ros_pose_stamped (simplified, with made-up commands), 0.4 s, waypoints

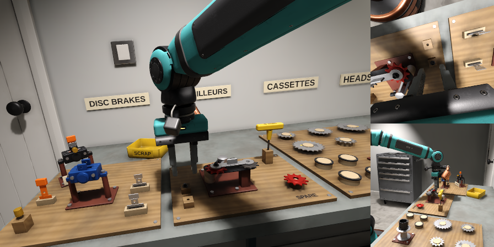R 567 133 889, 4 -1 -100, 26 97 0, 34. Camera 175 264 1108, 91 -33 -26, -36 -93 -8
pose: {position: {x: 0.5665, y: 0.1328, z: 0.8892}, orientation: {x: 0.130, y: 0.991, z: -0.003, w: 0.023}}
gripper: {position: 0.0339}

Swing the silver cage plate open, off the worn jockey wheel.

pose: {position: {x: 0.5301, y: 0.0684, z: 0.9351}, orientation: {x: 0.129, y: 0.984, z: -0.016, w: 0.125}}
